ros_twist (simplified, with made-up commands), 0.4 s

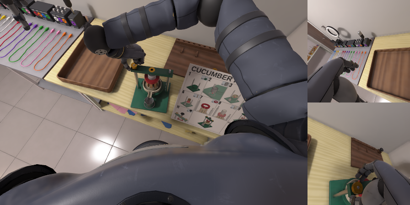R 500 -6 209, 0 0 -100, 53 -85 0, 42, tips 14 18 124, 23 76 125, 5 74 126, -10 41 62, -21 40 56. L 552 269 431, 1 0 -100, -97 -26 -1, 96, tips 15 12 123, 21 -106 124, 4 -106 125, -13 -107 122, -28 -104 102. Base. Head -12 66. Camera 108 -12 654, 40 -8 -91, -21 -98 0

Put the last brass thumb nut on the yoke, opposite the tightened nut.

right_twist: {linear: {x: 0.000, y: -0.001, z: 0.052}, angular: {x: 0.00, y: 0.00, z: 0.02}}
right_gripper: {position: 0.041}
right_thumb: {thumb_x: 0.001, thumb_y: 0.003, thumb_z: 0.000}
right_index: {index_x: 0.003, index_y: -0.007, index_z: 0.003}
right_middle: {middle_x: 0.003, middle_y: -0.002, middle_z: -0.002}
right_ring: {ring_x: 0.000, ring_y: 0.000, ring_z: 0.005}
right_little: {little_x: -0.001, little_y: 0.000, little_z: 0.004}
left_twist: {linear: {x: 0.000, y: 0.000, z: 0.000}, angular: {x: 0.00, y: 0.00, z: 0.00}}
left_gripper: {position: 0.096}
left_thumb: {thumb_x: 0.000, thumb_y: 0.000, thumb_z: 0.000}
left_index: {index_x: 0.000, index_y: 0.000, index_z: 0.000}
left_middle: {middle_x: 0.000, middle_y: 0.000, middle_z: 0.000}
left_ring: {ring_x: 0.000, ring_y: 0.000, ring_z: 0.000}
left_little: {little_x: 0.000, little_y: 0.000, little_z: 0.000}
cmd_vel: {linear: {x: 0.000, y: 0.000}, angular: {z: 0.000}}
head: {pan: 0.00, tilt: 0.00}
